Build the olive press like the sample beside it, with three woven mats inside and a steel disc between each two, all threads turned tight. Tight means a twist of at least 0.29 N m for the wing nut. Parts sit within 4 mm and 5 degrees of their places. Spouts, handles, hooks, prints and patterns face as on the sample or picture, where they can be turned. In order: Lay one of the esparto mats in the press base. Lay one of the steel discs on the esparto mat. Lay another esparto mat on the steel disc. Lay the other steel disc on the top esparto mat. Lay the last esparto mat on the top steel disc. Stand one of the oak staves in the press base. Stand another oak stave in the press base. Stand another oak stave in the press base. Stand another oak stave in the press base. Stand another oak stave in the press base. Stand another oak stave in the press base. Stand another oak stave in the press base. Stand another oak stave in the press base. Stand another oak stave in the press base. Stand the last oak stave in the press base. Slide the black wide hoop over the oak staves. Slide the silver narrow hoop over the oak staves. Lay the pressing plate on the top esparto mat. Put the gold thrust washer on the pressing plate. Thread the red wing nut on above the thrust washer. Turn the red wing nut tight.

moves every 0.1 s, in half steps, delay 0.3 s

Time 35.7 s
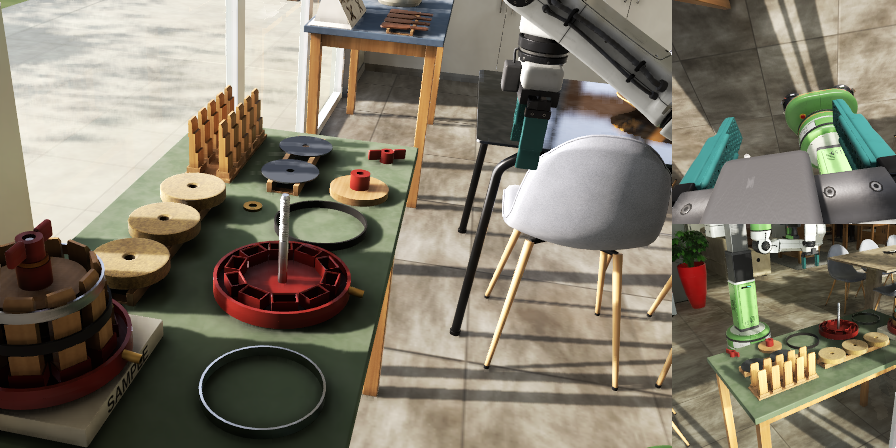C527 R572589488500600500516500599094e624566434

hold
B501498504
B504493513
B507486525
B510480537
B514475547
B517470557
B520465565
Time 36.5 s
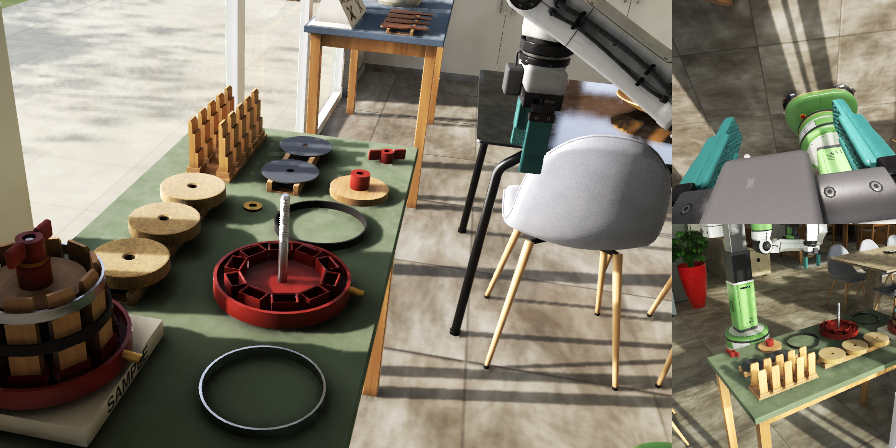C527 R572589482500600500508500600094e628566432

B522462571
B523461574
R500500500 B523461575
B523461575
B522462572
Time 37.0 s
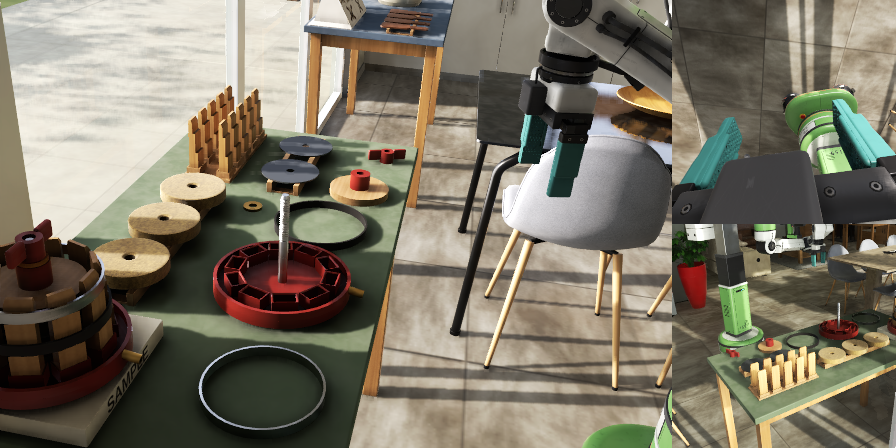C527 R575589463500600500483500599094e641566428

B520465566
B517469559
B515473551
B512478540
B508485528
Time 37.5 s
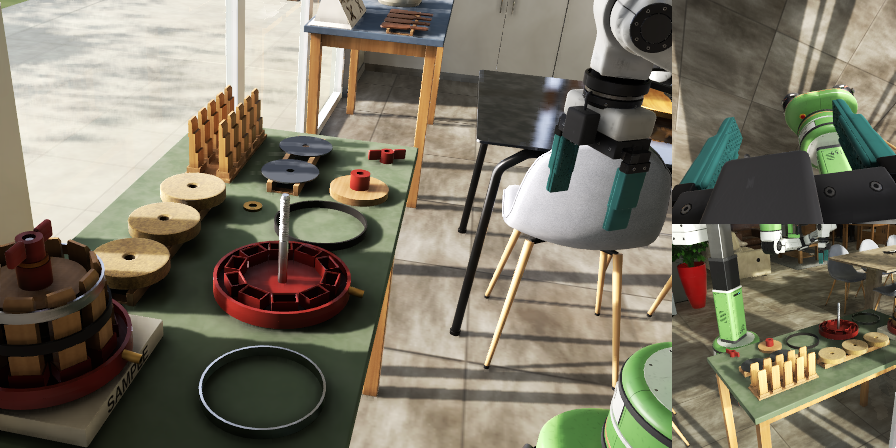C527 R583590443500600500458500591094e656566427

B504492516
hold
hold
hold
hold
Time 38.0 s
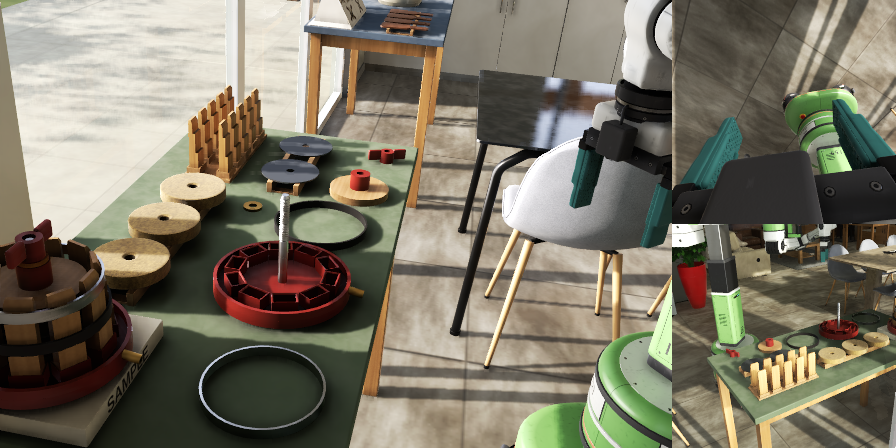C527 R587590437500600500450500586094e661566428

R497500501
R489502498499502502500
R476506496495506504500
R460510495494510506500
R446512495493514507500
R432514494489516509500e451516487
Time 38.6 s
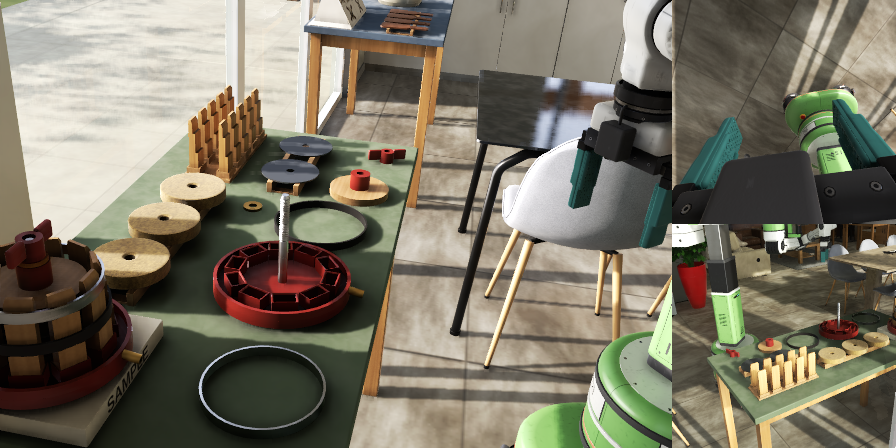C527 R585590437499600499451500587094e659567428

R420518495488518511500e444520487
R406520498487522513500e431520488
R395520503483526515500e425522491
R383522507480530516500e416522493
R373522514479532517500e408522497
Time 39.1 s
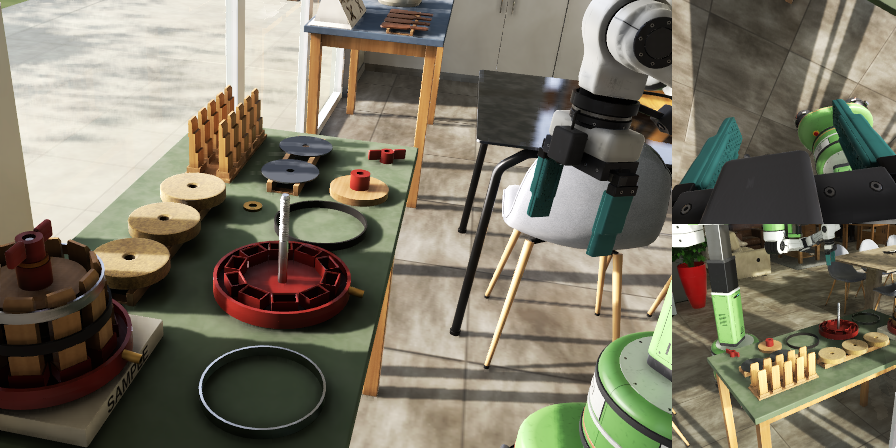C527 R568594435491599491463505593094e645570424

R364522525476534518500e400526503
R356520537475536520500e395526510
R351518548472538520500e392530518
R351516560471540522500e389528527
R351514574470542521500e391530534
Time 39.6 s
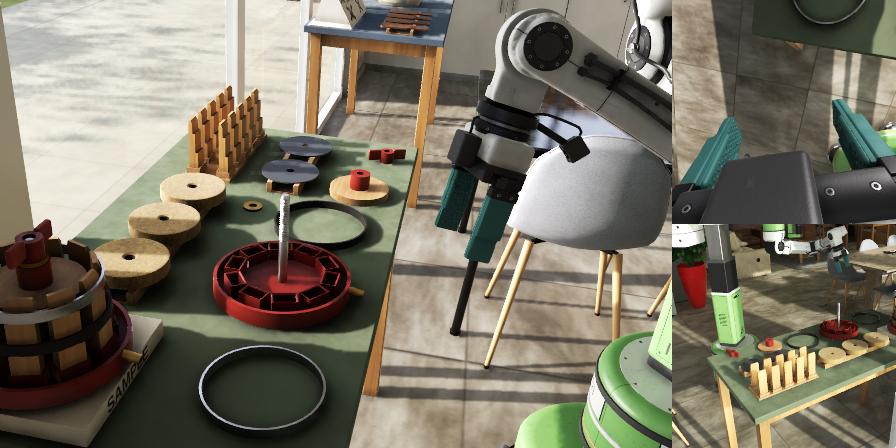C527 R536600439473594479489519598094e620576424

R353512588468544522500e389530544
R356510602467544521500e392530551
R365508614467544521500e397530559
R374504625466542523500e404530566
R387504634466542523500e412532571
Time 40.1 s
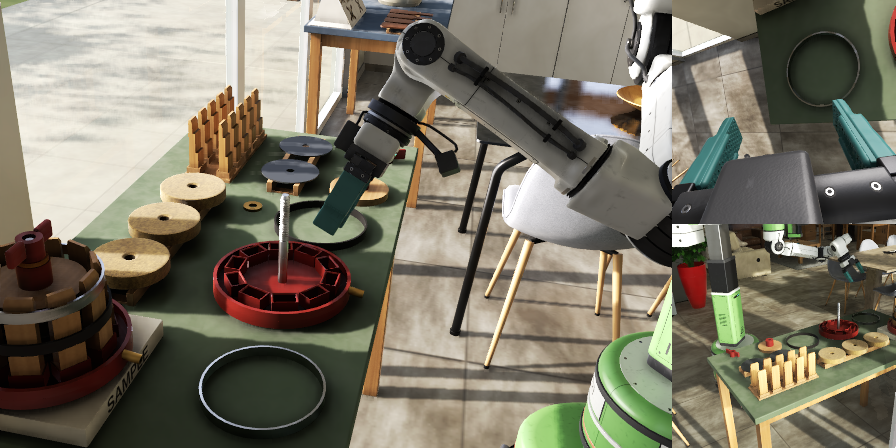C527 R497604457448580470518544588094e591583434

R401502643464542522500e419530576
R415500647464540522500e428530577
R428496649467538521500e437528578
R441496648470536521500e445526576
R453496644470534521500e453524575
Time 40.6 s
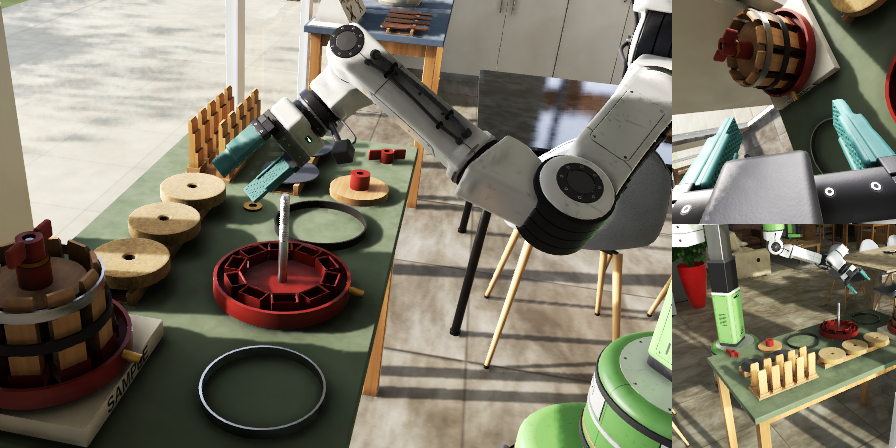C527 R467605491424559473536573559094e568591452

R466496638470532521500e463524571
R477496629473530518500e469520566
R487496618477526516500e475518560
R493496605478522515500e479514553
R497496589481518514500e485512545
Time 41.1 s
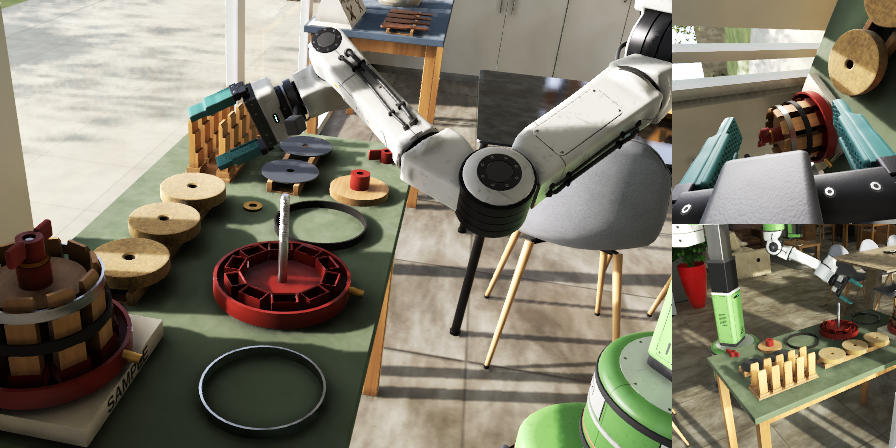C527 R454605527409539485534591524094e556596472

R500498572485514512500e490512537
R502498554490512508500e494510527
R502496537494508506500
R501496517498504503500
R500500507
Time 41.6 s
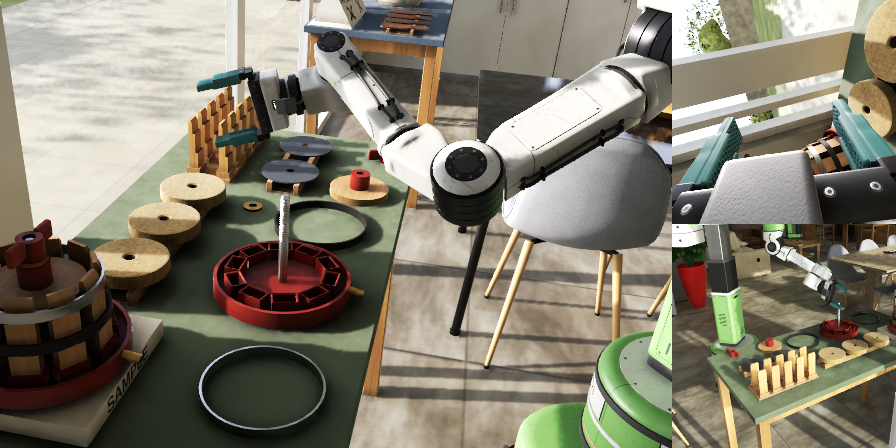C527 R452604551404526496526597503094e552599483

hold
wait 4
R501498498
hold
R501498498
hold
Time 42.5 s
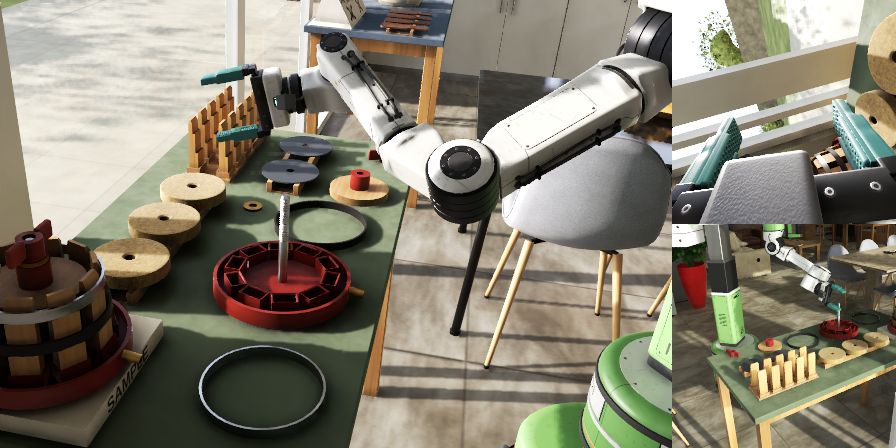C527 R452604555403524498524597501094e552600484

hold
R500514500500502500488
R501532498
R501564496500504500500
R499592497499506502500
R499614494500508500500
R502622494500510500500e533546500
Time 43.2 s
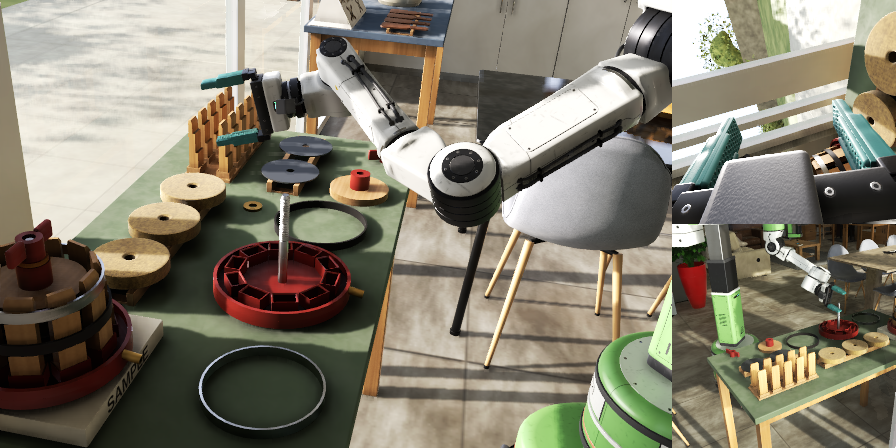C527 R452608554403524499524597501087e554603483

R502618494500508500500
R501606496500508500500
R499578497500506500500
R499548497
R500520500
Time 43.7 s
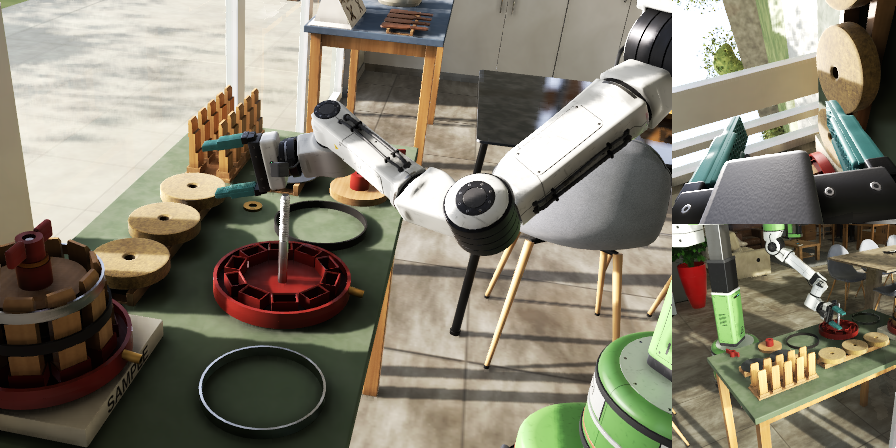C527 R452638553403524505524597499082e563615485

hold
R501498498
hold
hold
R493510503
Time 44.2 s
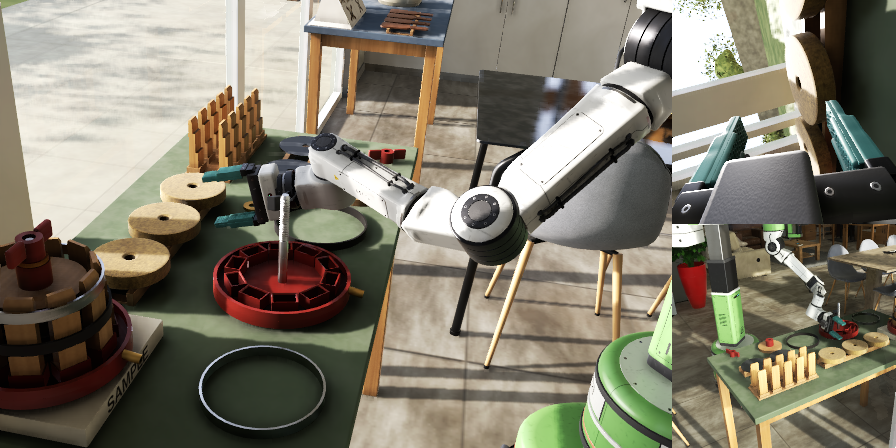C527 R452647553403524507524597498082e564617486

R483522503
R473534504
R466538504
R462532504498502499500
R462520504
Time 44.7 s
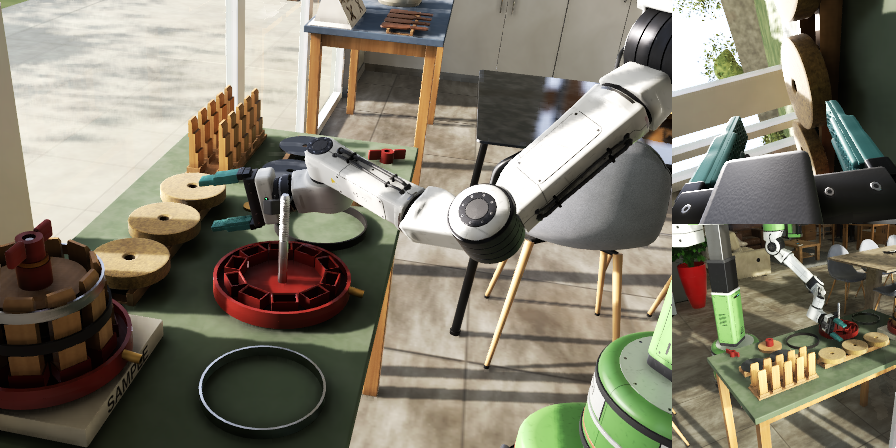C527 R449651553403524507524597498082e563617489

R466510501500500500500
R474506502
R486502500
R494500501
hold
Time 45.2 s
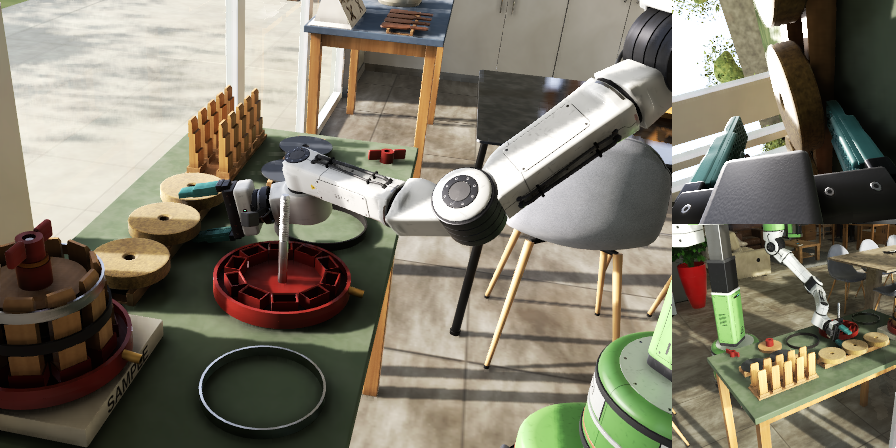C527 R440656554403524508524597498082e558614497

R500498500500500500460
R500498500500500500460
R500500500500500500460
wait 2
R501498498500500500460
R500498500500500500460
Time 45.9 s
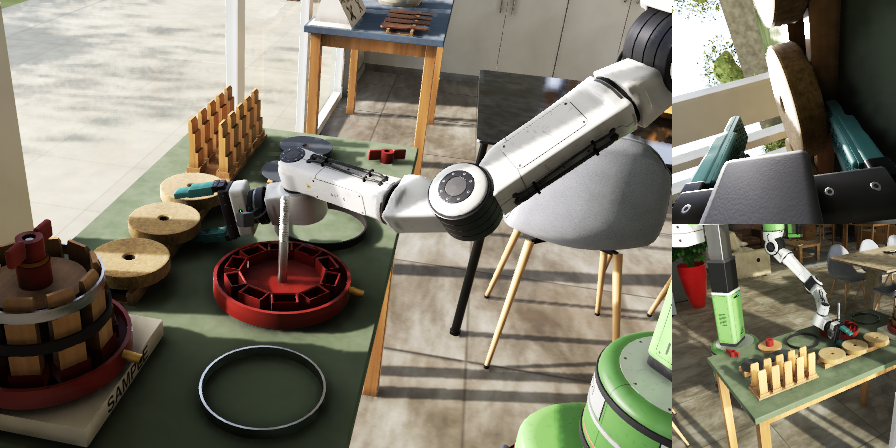C527 R439657554403524508524597498073e557614498

R500498500500500500460
R500498500500500500460
R500498500500500500463
R500500500
hold
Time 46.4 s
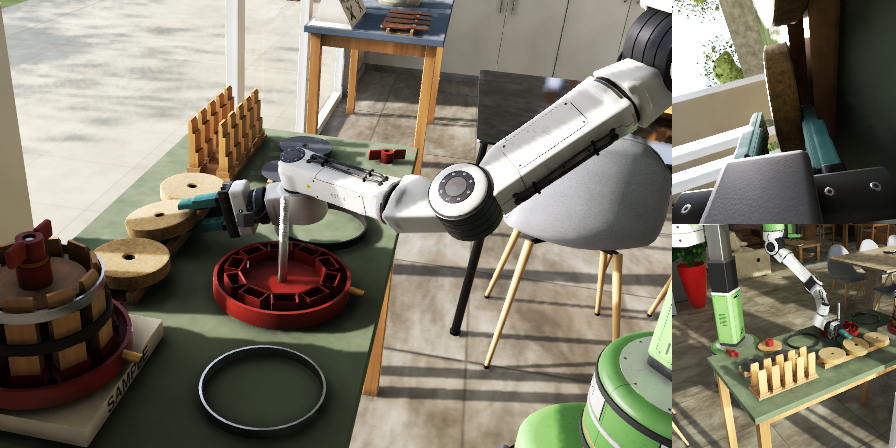C527 R439656554403524508524597498028e557614498

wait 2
R500486500
R500472500
R503450499e492482476
R508434498501496503500e494480470
R520412487501488506500
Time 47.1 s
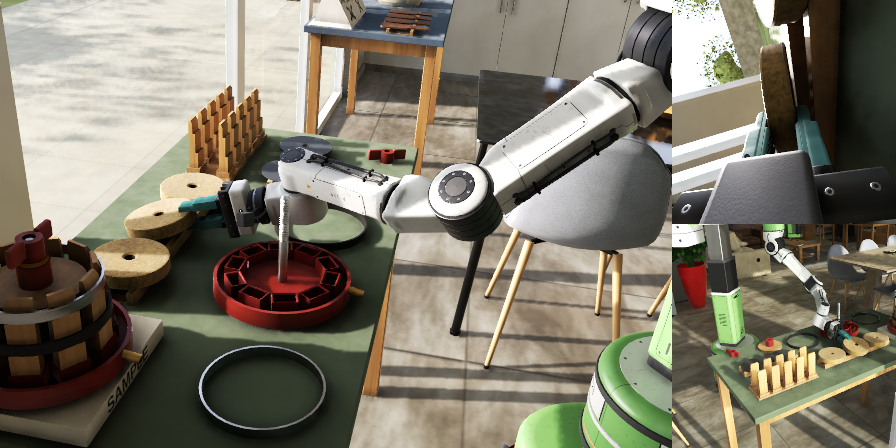C527 R439655554403525508525597498026e557613496

R536398478500482507500
R555396467500474512500
R569402461498468513500
R582414456498466513500
R591426450498466513500e533526483
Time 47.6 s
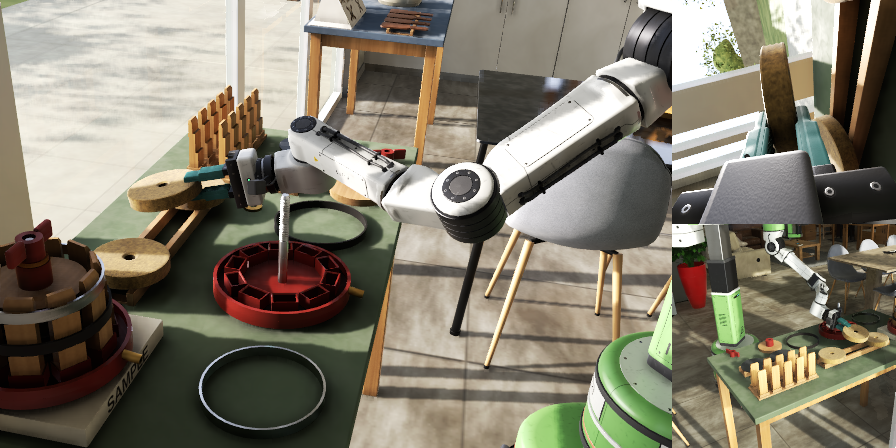C527 R445635550402522499522598500026e558612488

R601446445498466513500e539532485
R607466443497464512500e545538486
R612486442494464513500e552544491
R612500442494466513500e556544491
R603510446495468511500e570554503
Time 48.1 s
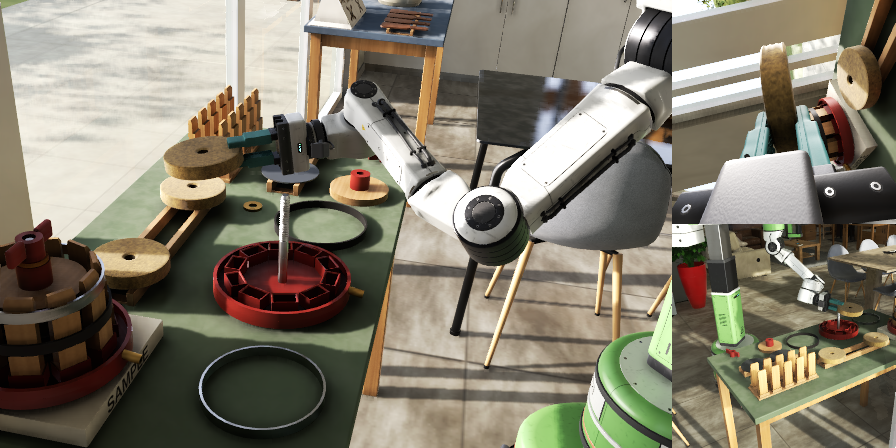C527 R468616538405511469511599503026e568620483

R589514453496472509500e587568521
R566514469496480507500e580562531
R541510482497486505500e552538522
R518504490
hold
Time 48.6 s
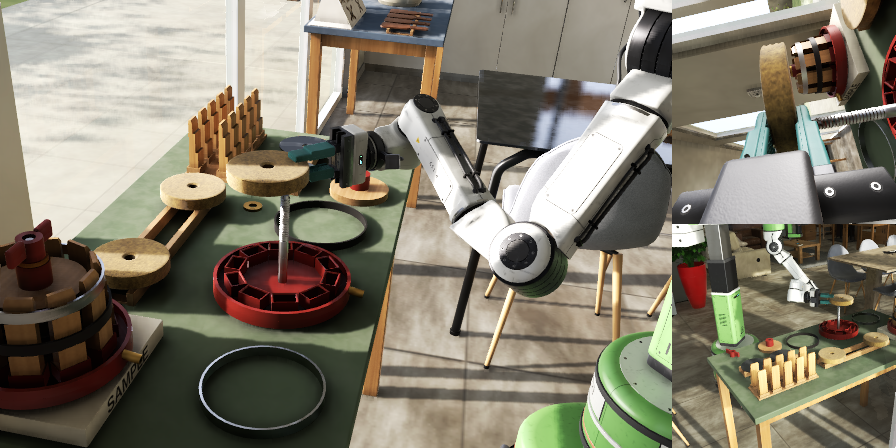C527 R494618525416502445502600501026e587634485

hold
hold
hold
R500510500500500500500
R498520499501500498500
R498522499
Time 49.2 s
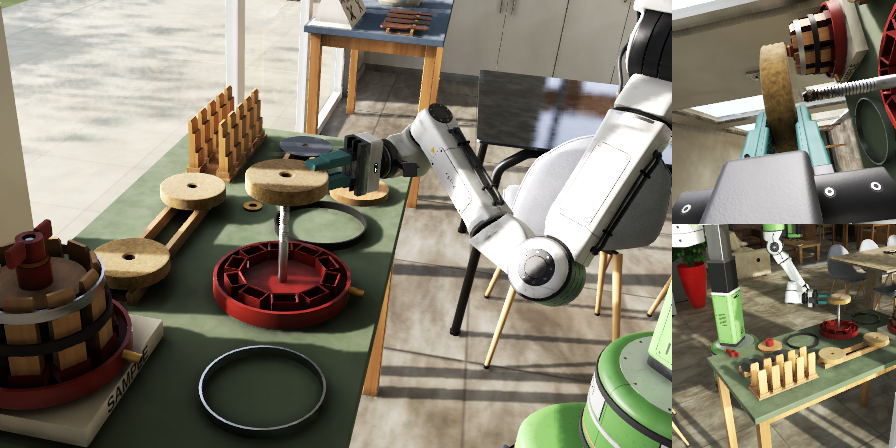C527 R497619523419500441500600500026e589636486

R500520500
hold
hold
R500498500
hold
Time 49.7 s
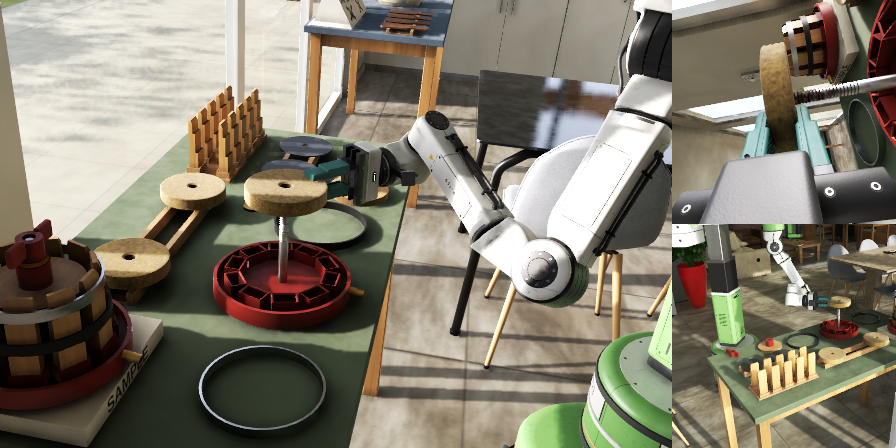C527 R497623523419501442501600501026e591637486

hold
R500510500
R500526500
R500550500
R500568500
R500580500
R502580501501500498500
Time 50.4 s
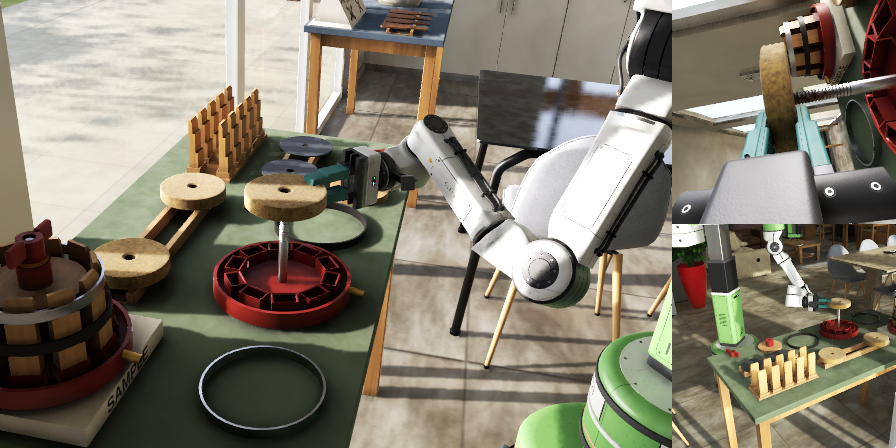C527 R497627523419501441501600501026e593637487

R500570500503500495500
R500556500506500492500
R500542500506500492500
R501532498504500493500
R500518500
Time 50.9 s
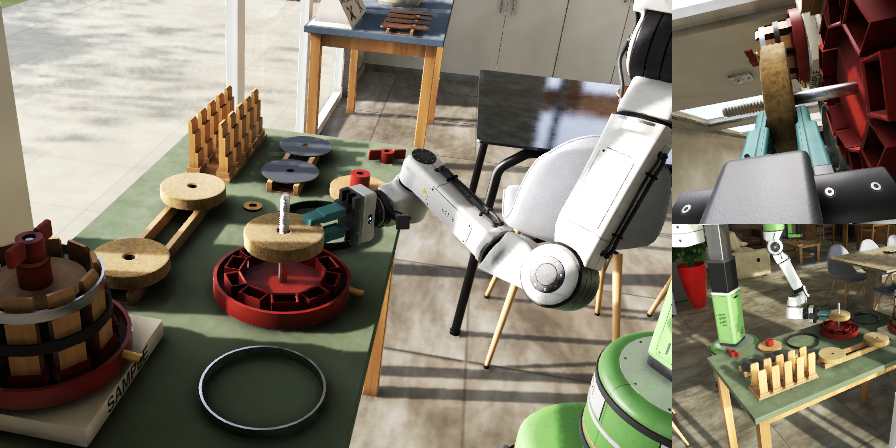C527 R497647523419504441504600502026e597640489

R500504500
R500498500500500500500
hold
hold
R500498500500500500510
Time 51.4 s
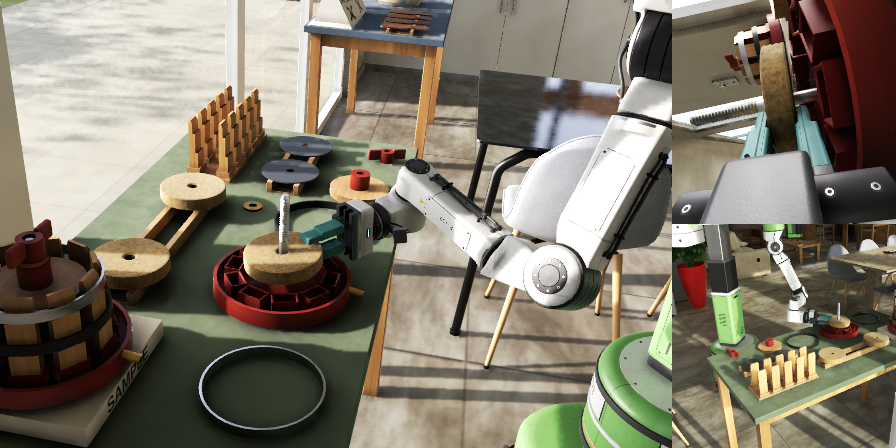C527 R497653523419509442508600505026e597640490

R500498500500500500507
hold
hold
hold
hold
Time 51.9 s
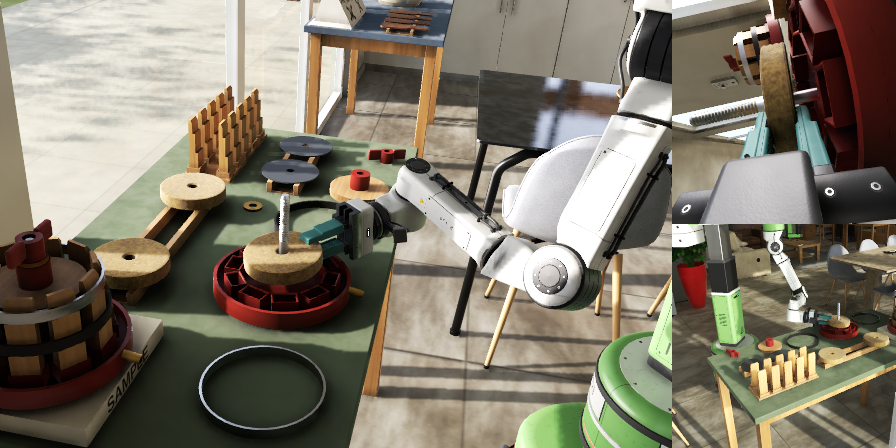C527 R497652523419510442508600505034e597640490

hold
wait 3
R510496507e497498498
R522494517
R543492533
R557490547
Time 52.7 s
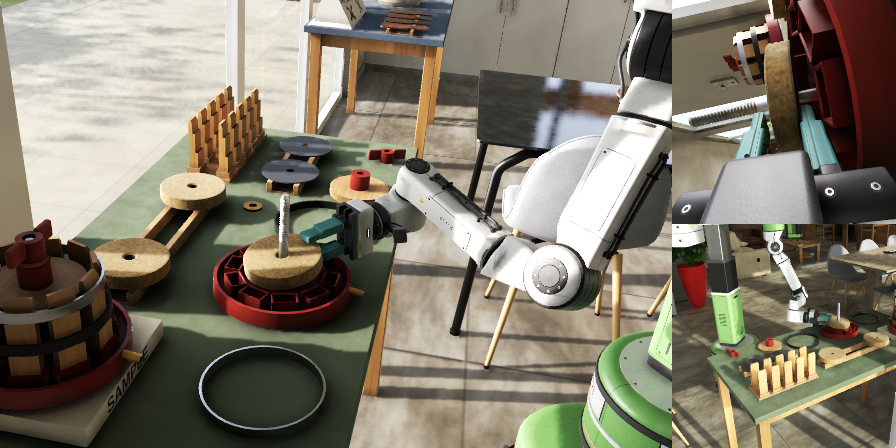C527 R497653523419510442508600505034e597640490

R566486570503504499500
R564486588502508497540
R552484606503512495540
R537482615504514493540
R522484605504514493540
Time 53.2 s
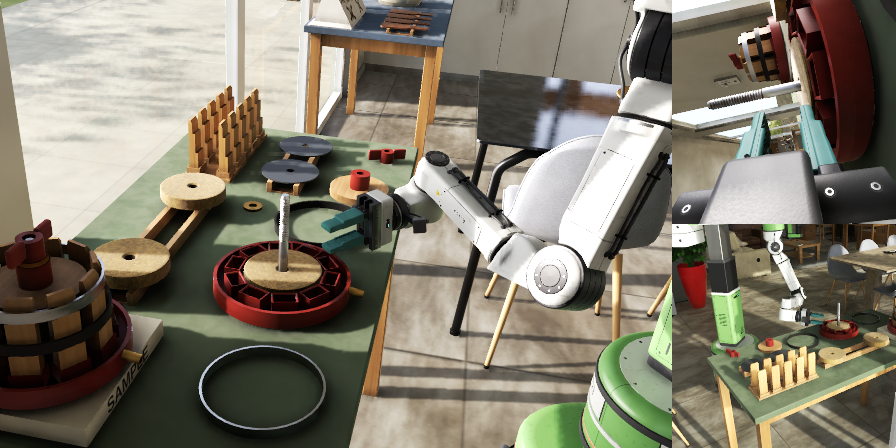C527 R509650535418511444509599506033e601643495

R509486588503512495540e531514573
R503488576502512494538e523508563
R499490578502512494500e478494541
R493488584503514495500e432480527
R489484589503514495500
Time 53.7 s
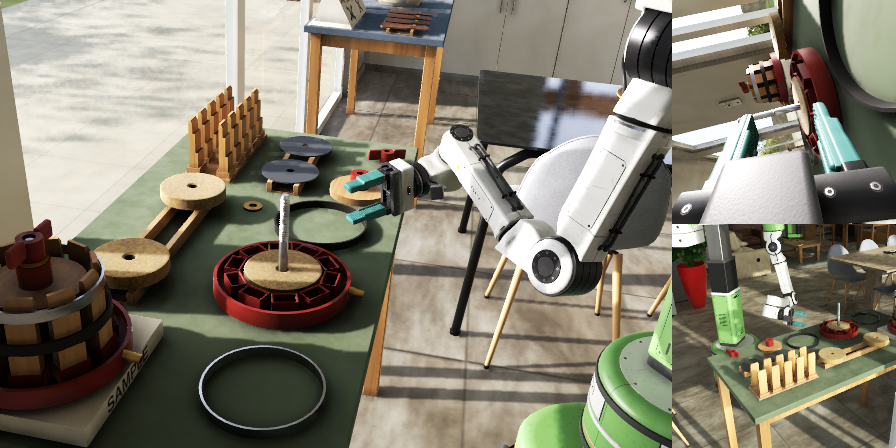C527 R516646561413517453515598508067e607646514

R486482601503516492500
R482482618504518491500
R478482627504520491500
R479486630504520491500
R479492630503520488500
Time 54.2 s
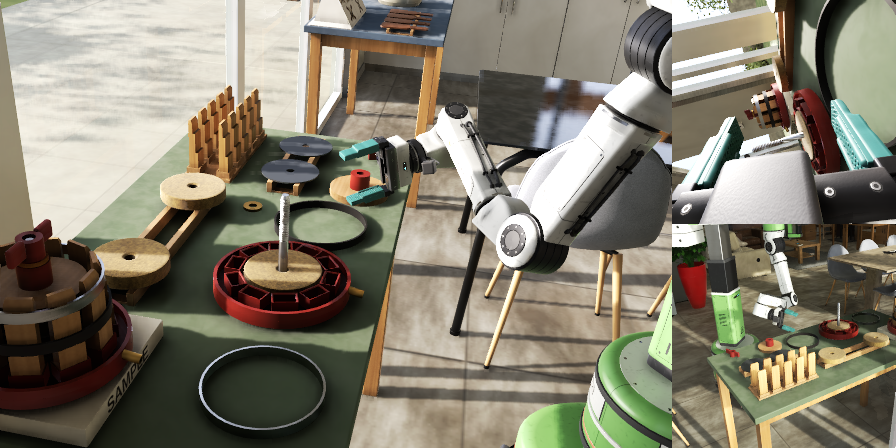C527 R514643584409524465522597508091e586639525

R479500630503520488500
R479514618502518489500
R481526605503518492500
R488532576502514494500
R492530545502510494500
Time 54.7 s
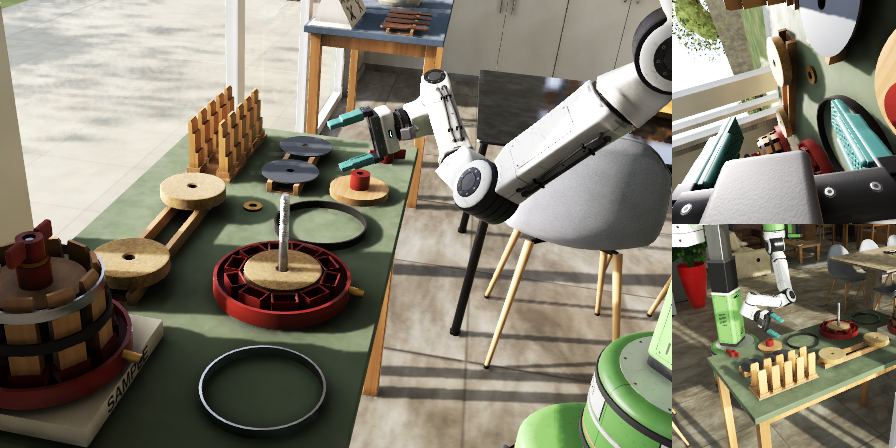C527 R508641618408533481532594506091e574624547

R495520518
R497508505
R500502500500502500500
R500500500
hold
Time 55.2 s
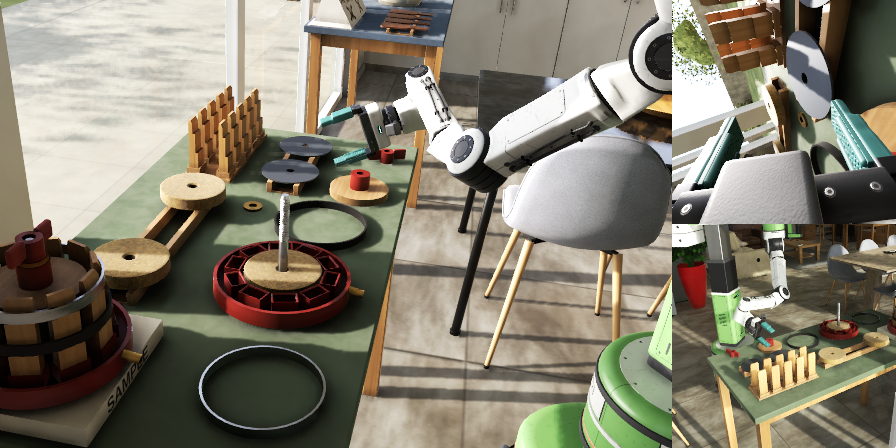C527 R505647632408537489537593505091e574620555

R498502499
R491510499
R482522498
R471530497
R463534497
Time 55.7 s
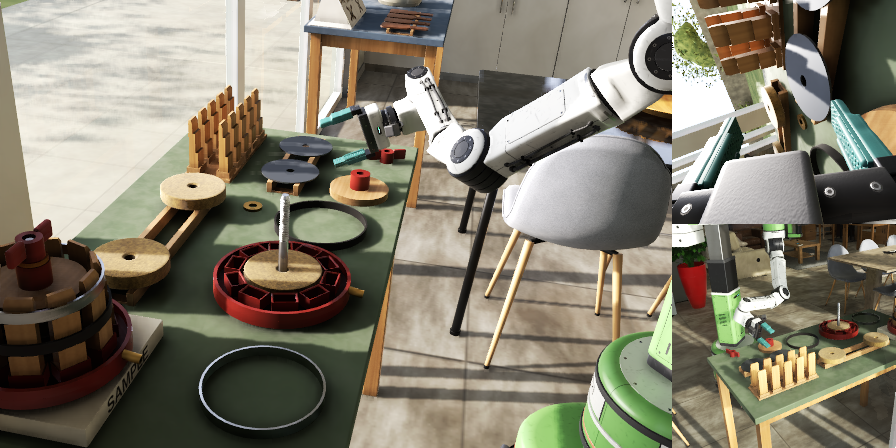C527 R505648632408538489537593504091e574620555

R463528497
R466520497
R471512497
R478508497
R488504500
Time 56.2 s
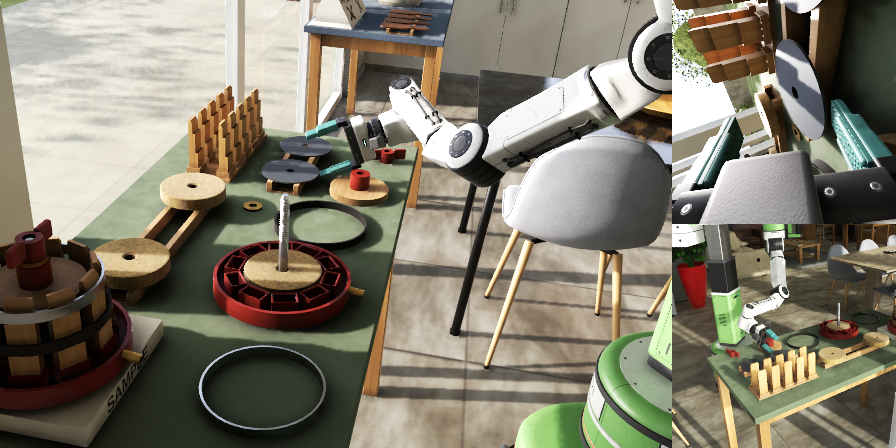C527 R496655632408537489537593504091e573618557

hold
hold
R501500498500500500460
R501500498500500500460
R500498500500500500460
R500498500
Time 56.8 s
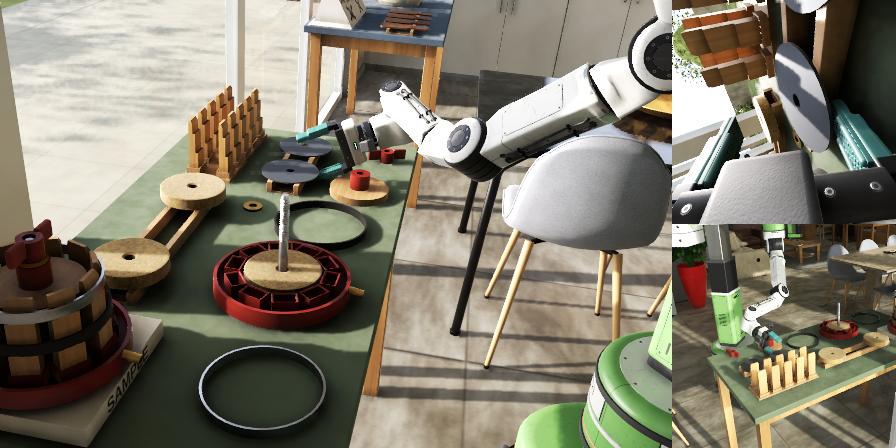C527 R493657631408537489537593504091e572616558

hold
R500500500500500500460
R500498500500500500460
R500498500500500500460
R500498500500500500460
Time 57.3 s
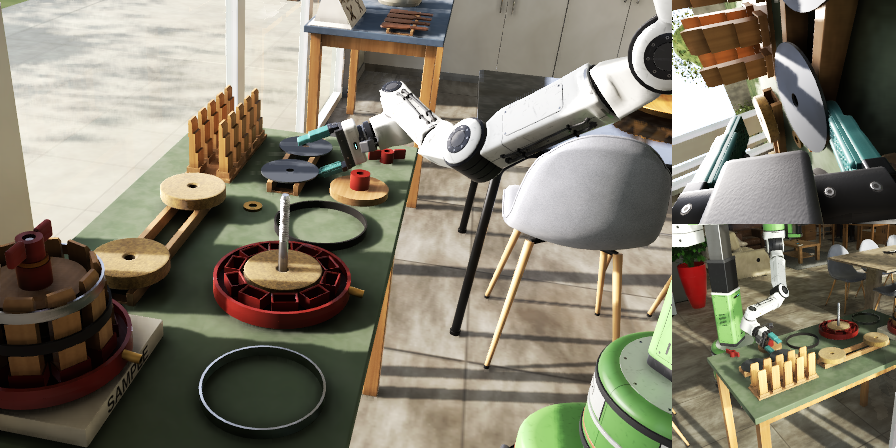C527 R493657631408538489537593504070e572616558

R500500500500500500460
R500498500500500500461
hold
hold
hold
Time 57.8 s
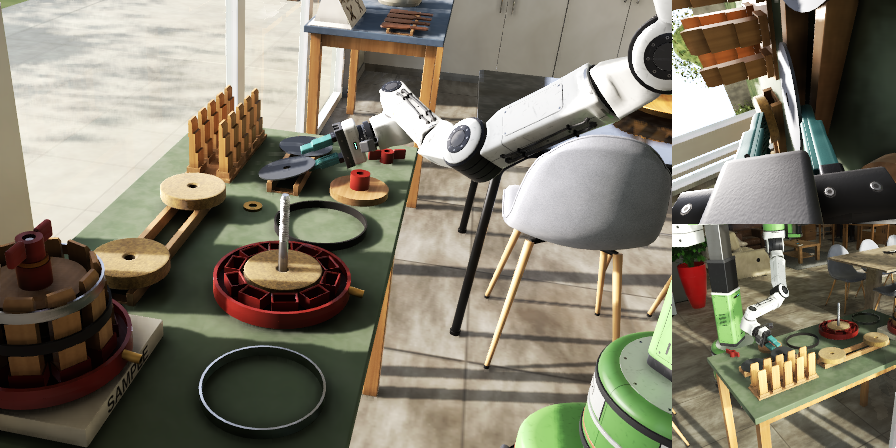C527 R493657631408538489537593504025e572616558

hold
R503504499
hold
hold
hold
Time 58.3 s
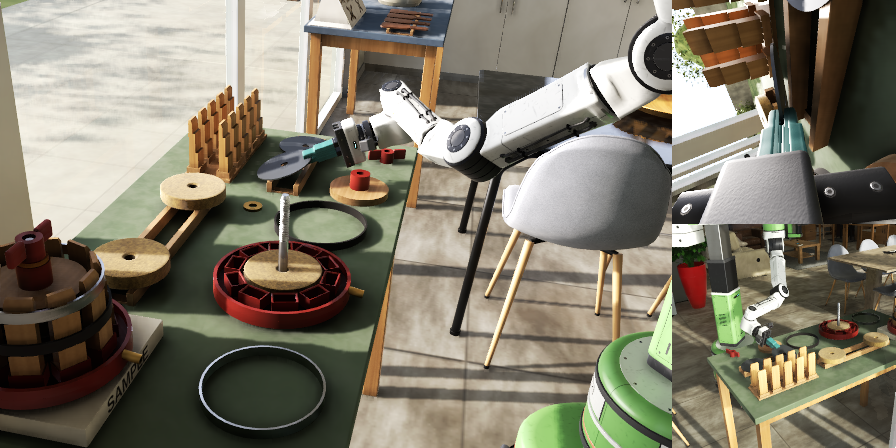C527 R493656631408537489537593503003e572616558

R502488501
R501470498
R500448486503500499500
R499436466
R500438431498506506500e487538410
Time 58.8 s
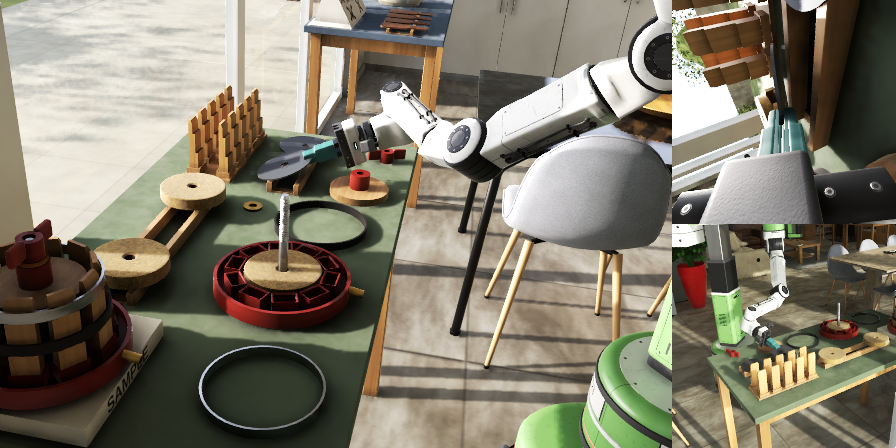C527 R493655631408538489538593504003e571616557

R500444399499510509500
R500456380501516510500
R501460383500518512500
R502464391498518513500e570564386
R502468398500518512500
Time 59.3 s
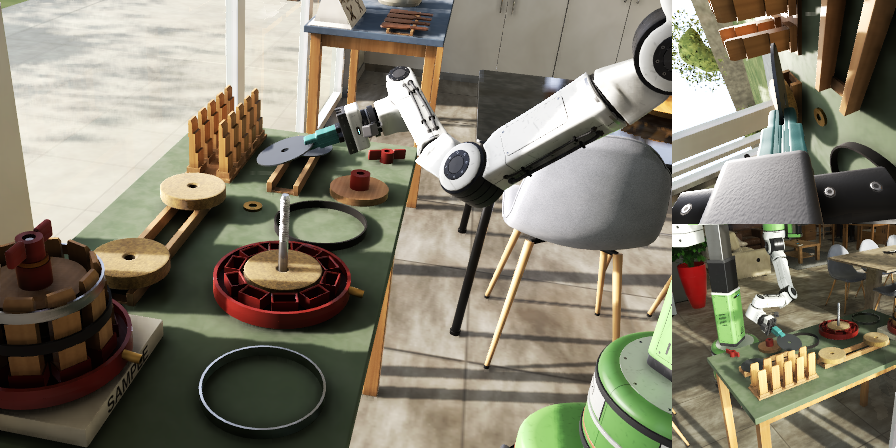C527 R493641615407536495536593502003e571628532

R502470406500518512500
R500472413501516510500
R500474423501514510500
R501474426503512509500e562518450
R501474426503512509500e540504435
